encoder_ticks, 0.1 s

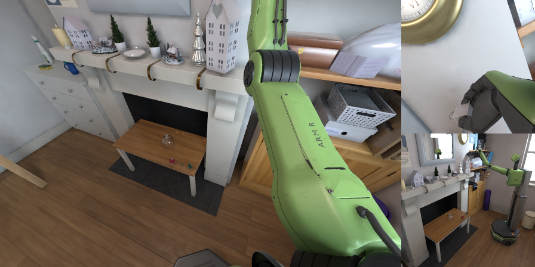R joints 100 12 46 -75 67, 780 -287 1039, 78 42 -46, 51 -86 7, 20, tips 15 27 124, 24 61 126, 7 62 125, -10 43 56. Torso joints 727. Base. Head -14 45. Camera 131 -20 1015, 69 -17 -70, -25 -97 0
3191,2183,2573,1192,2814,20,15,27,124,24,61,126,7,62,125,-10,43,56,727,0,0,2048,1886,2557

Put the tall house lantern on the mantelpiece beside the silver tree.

3175,2184,2597,1183,2816,5,22,64,109,20,40,117,5,47,118,-10,42,56,727,0,0,2048,1887,2556
